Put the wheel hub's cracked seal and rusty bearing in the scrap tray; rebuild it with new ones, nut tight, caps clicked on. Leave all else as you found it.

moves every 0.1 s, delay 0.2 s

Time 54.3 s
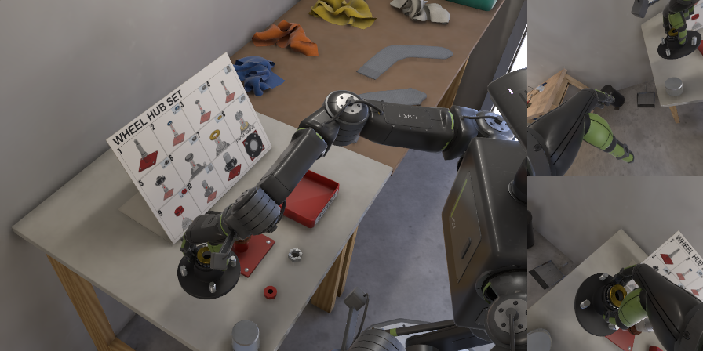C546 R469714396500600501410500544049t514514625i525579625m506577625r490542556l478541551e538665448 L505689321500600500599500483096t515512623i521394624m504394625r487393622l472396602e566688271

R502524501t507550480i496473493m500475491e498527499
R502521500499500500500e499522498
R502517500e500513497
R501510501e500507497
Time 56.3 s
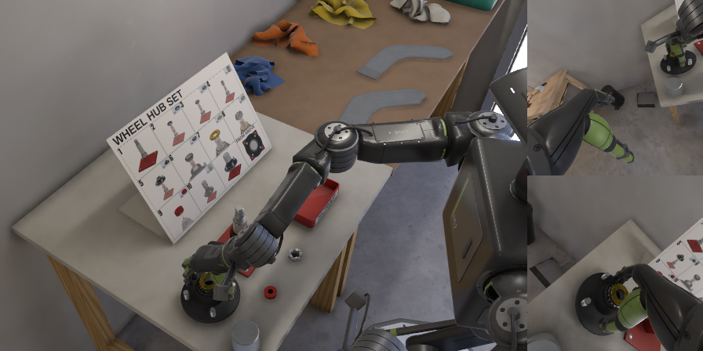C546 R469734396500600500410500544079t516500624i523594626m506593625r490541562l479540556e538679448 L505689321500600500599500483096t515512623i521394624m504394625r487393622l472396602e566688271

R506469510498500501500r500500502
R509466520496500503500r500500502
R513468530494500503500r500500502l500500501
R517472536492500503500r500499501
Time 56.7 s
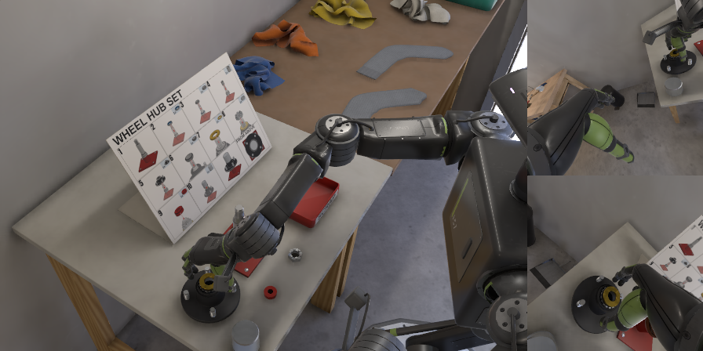C546 R470724398499600498410500544073t515503624i523590626m506590625r490541564l478540558e538673455 L505689321500600500599500483096t515512623i521394624m504394625r487393622l472396602e566688271

R518474539491500504500
R518475539491500504500
R518475539491500504500l501499501
R518476538491500504500
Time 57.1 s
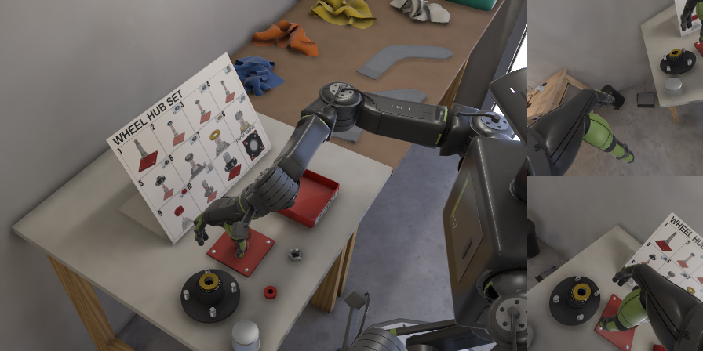C546 R477712413493599486410499544073t515503624i523590626m506590625r490540566l478540559e543669479 L505689321500600500599500483096t515512623i521394624m504394625r487393622l472396602e566688271

R516479533492500503500
R513484526494500502500
R507491514497500501500
hold
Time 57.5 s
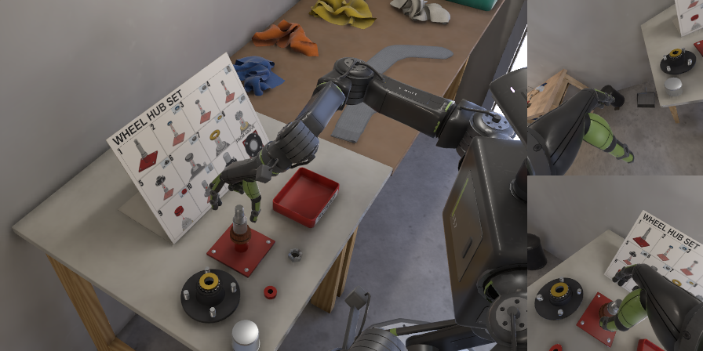C546 R484702427487596474410500544073t515503624i523590626m506590625r490540566l479539560e553668496 L505689321500600500599500483096t515512623i521394624m504394625r487393622l472396602e566688271

R501499500
R501499501500500500500
hold
Rt500499500i499503500m500495499
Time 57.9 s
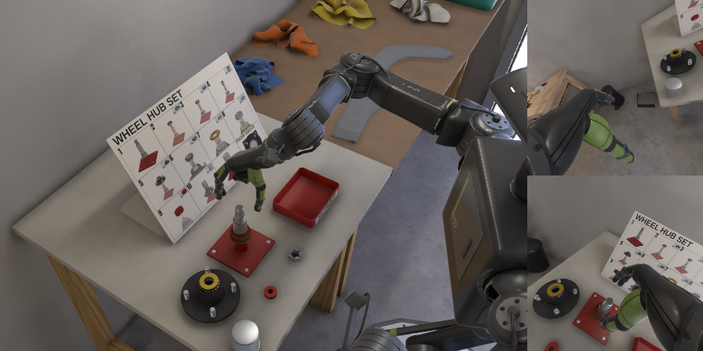C546 R485701429486595472410500544073t515503624i523590626m506590625r490540566l479539560e554668497 L505689321500600500599500483096t515512623i521394624m504394625r487393622l472396602e566688271

Rt500494500i497508500m499478491
R501500500t500489500i494512499m499458470
Rt500487499i493512498m500461455
Rm501478464
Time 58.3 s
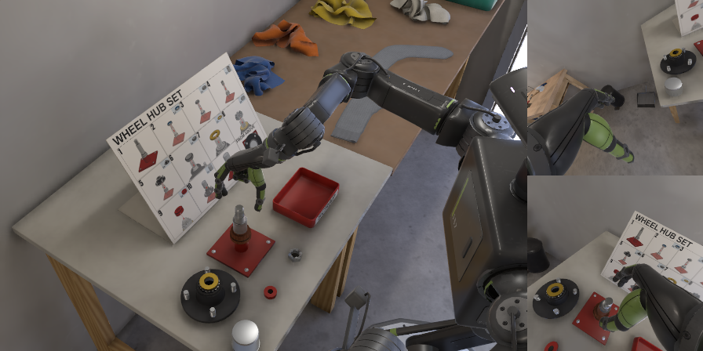C546 R485701430486595472410500544072t515499624i522596626m505575620r490540566l479539560e554668497 L505689321500600500599500483096t515512623i521394624m504394625r487393622l472396602e566688271

Rt500496499
Rm501498493
Rm500500495
R501500501t500505501i500494501
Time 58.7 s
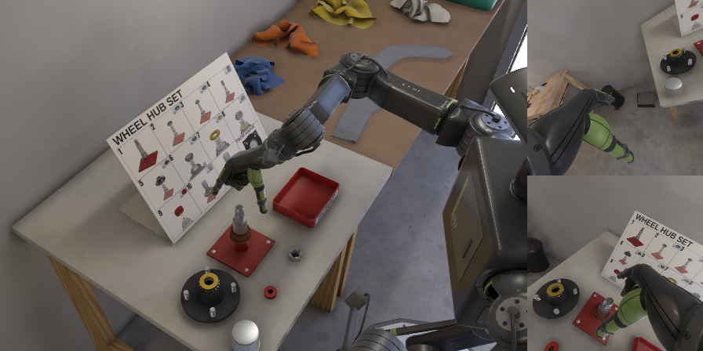C546 R485701429486595472410500544072t515488623i515606624m506543578r490540566l479539560e553669497 L505689321500600500599500483096t515512623i521394624m504394625r487393622l472396602e566688271

R501505501t500511502i500488502
R502512501t500513501i500485501
R502514501t500512500i500486500
R501513501t500510500i500488500
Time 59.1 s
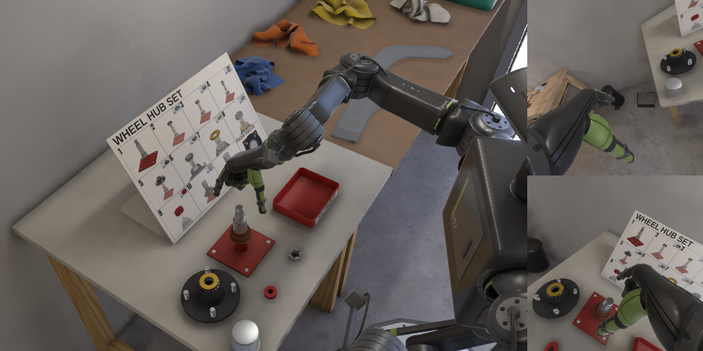C546 R485704429486595472410500544056t515498625i515594625m506543574r490540566l479539560e554670498 L505689321500600500599500483096t515512623i521394624m504394625r487393622l472396602e566688271

R501512501t500511500i500487500
R501513501t500512500i500494500
R501512501t500510500i500495500
R501512501t500500499i500497500
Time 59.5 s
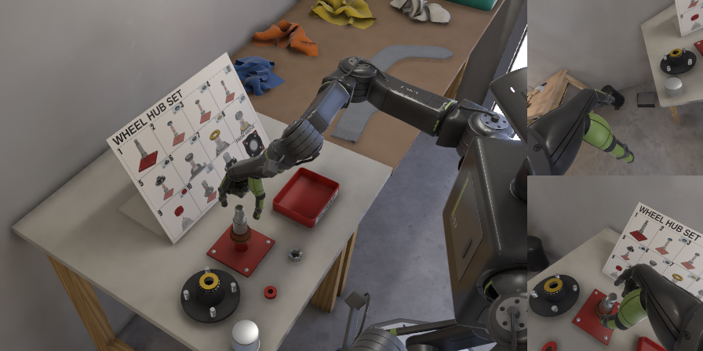C546 R485709429486595472410500544037t515510625i515580625m506544574r490540566l479539560e554673498 L505689321500600500599500483096t515512623i521394624m504394625r487393622l472396602e566688271

R501512501t500503499i500491499m500500498r500501498l500501498
R501512501t500500499i500498500m501500500r500501500l500501500
R501513501t500508499i500494499m500500499r500500499l500500499
R501512501t500501501i500504501m500500501r500500501l500500501
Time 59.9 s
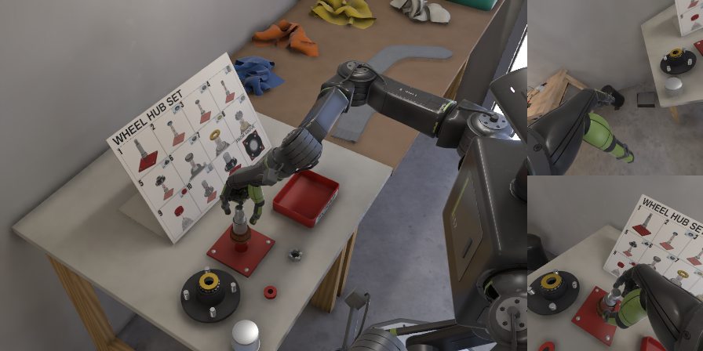C546 R485715429486595472410500544028t515516624i516573625m506543573r490540565l479539559e554676498 L505689321500600500599500483096t515512623i521394624m504394625r487393622l472396602e566688271

R501506501
Rm500500501l500500501
Rt500499500
R501499500t500506500i500494500
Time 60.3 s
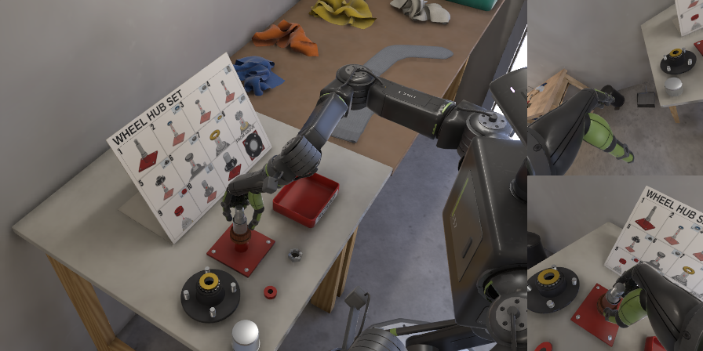C546 R485720430486595472410500544027t515518625i516576626m506543574r490540566l479539559e554678499 L505689321500600500599500483096t515512623i521394624m504394625r487393622l472396602e566688271

hold
Ri500493500
Rt500505500i500493500
Rt500505500i500493500
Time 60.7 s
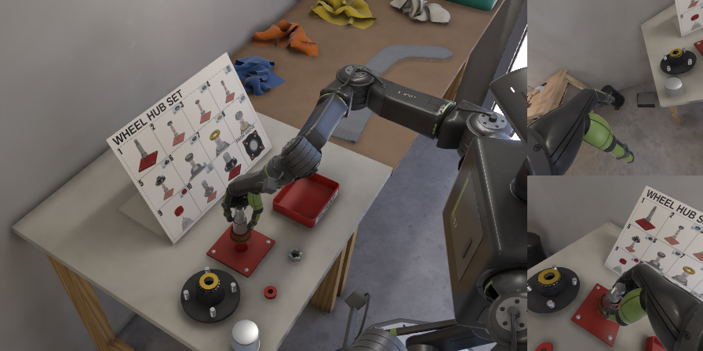C546 R485720429486595472410500544019t515523625i516570626m506543574r490541566l478539560e554678498 L505689321500600500599500483096t515512623i521394624m504394625r487393622l472396602e566688271

Rt500505500i500498500
Rt500504499i500494498
Rt501509498i501489497m500500498r500500498l500500498
Rt501514496i502484495m500500497r500500497l501500497
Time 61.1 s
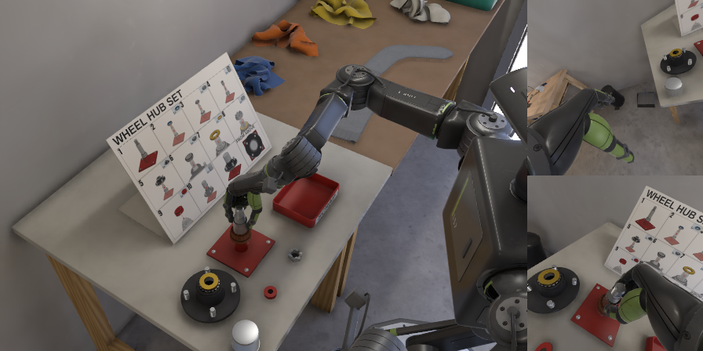C546 R485720429486595472410500544016t515525625i515568626m506543574r490541566l478539560e554678498 L505689321500600500599500483096t515512623i521394624m504394625r487393622l472396602e566688271

Rt501515496i502484495m500500497
Rt501515496i502484496m500500497r500500497l501501497
Rm500500497r500500497
Rm500500497l500500498
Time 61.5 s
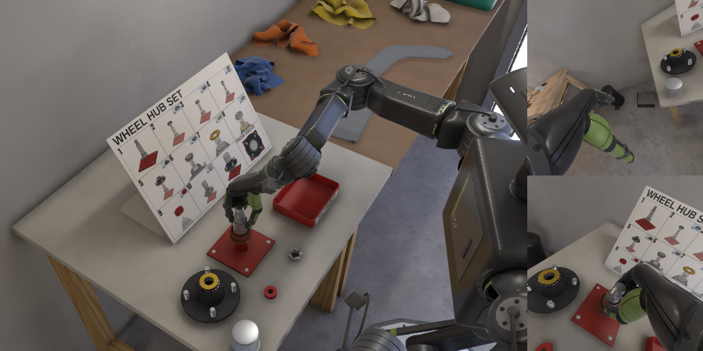C546 R485720429486595472410500544015t515526625i515566625m506544571r490540563l479540557e554678498 L505689321500600500599500483096t515512623i521394624m504394625r487393622l472396602e566688271

Rm500500497r500500497l500500498
hold
R501496501i502483495m500500497r500501497l500501498
R502491501
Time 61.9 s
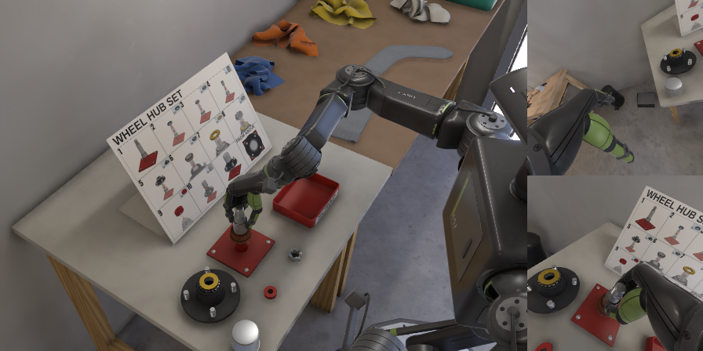C546 R485720429486595472410500544014t515526624i515567626m507544567r490540559l479540554e554678498 L505689321500600500599500483096t515512623i521394624m504394625r487393622l472396602e566688271

R502481501t500515496m500500497l500501498
R502470501m500501498r499501498
R502460501
R502455501
